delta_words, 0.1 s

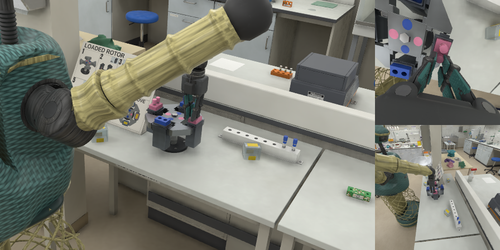R 68 706 1438, 0 100 0, 87 0 -50, 15. Base. Camera 881, 3 46 89, 100 -7 0

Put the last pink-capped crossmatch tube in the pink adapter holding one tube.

R right 0 open 10 B500500500
